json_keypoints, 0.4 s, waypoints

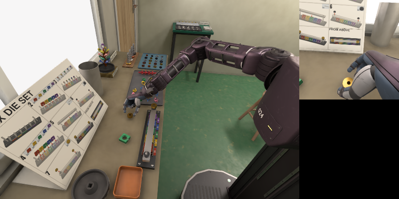R 587 -171 37, 18 57 -80, 95 -31 0, 24, tips 12 14 104, 12 65 106, 5 37 62, -8 34 55, -18 33 50. Camera 444 370 568, 7 -77 -63, -99 -12 3
{"arm": {"points": [565.4, -239.4, 133.0, 566.1, -164.6, 36.6, 608.4, -178.2, 36.5], "thumb": [12.3, 13.8, 104.3], "index": [12.4, 65.0, 105.5], "middle": [5.2, 36.6, 62.0], "ring": [-7.9, 33.6, 54.8], "little": [-18.2, 33.1, 49.8]}}

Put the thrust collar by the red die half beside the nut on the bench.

{"arm": {"points": [550.0, -123.3, 192.7, 536.9, -97.6, 74.7, 573.9, -105.9, 74.8], "thumb": [12.8, 18.3, 103.8], "index": [12.9, 59.5, 105.0], "middle": [5.2, 36.8, 60.8], "ring": [-7.9, 33.6, 55.0], "little": [-18.1, 33.1, 50.0]}}
